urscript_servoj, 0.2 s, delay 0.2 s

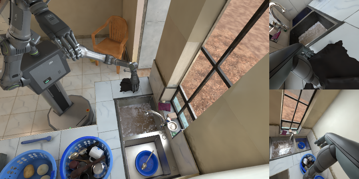R joints 145 15 10 16 -115 19, 592 -19 1659, 0 0 -100, 100 0 0, 114, tips 18 -13 147, 25 124 148, 5 125 149, -15 125 145, -33 123 122. L joints 28 47 76 62 -86 -42, 651 535 829, -12 13 -98, -73 66 17, 110, tips 18 8 148, 25 -120 149, 5 -120 149, -15 -121 145, -32 -115 126. Torso joints 710. Camera 1111 -315 2103, -26 52 -81, 83 55 8
servoj([2.5269, 0.2687, 0.1713, 0.2730, -2.0064, 0.3331]) # right
rq_move(0) # right
set_thumb([0.018, -0.013, 0.147]) # right
set_index([0.025, 0.124, 0.148]) # right
set_middle([0.005, 0.125, 0.149]) # right
set_ring([-0.015, 0.125, 0.145]) # right
set_little([-0.033, 0.123, 0.122]) # right
servoj([0.4865, 0.8134, 1.3334, 1.0855, -1.5054, -0.7322]) # left
rq_move(8) # left
set_thumb([0.018, 0.008, 0.148]) # left
set_index([0.025, -0.120, 0.149]) # left
set_middle([0.005, -0.120, 0.149]) # left
set_ring([-0.015, -0.121, 0.145]) # left
set_little([-0.032, -0.115, 0.126]) # left
set_torso([0.710])

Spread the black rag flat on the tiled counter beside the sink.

servoj([2.5253, 0.2673, 0.1709, 0.2728, -2.0041, 0.3335]) # right
servoj([0.4833, 0.8042, 1.3195, 1.0781, -1.4951, -0.7448]) # left
rq_move(9) # left
set_middle([0.005, -0.119, 0.149]) # left
set_ring([-0.015, -0.121, 0.144]) # left
set_little([-0.033, -0.119, 0.124]) # left
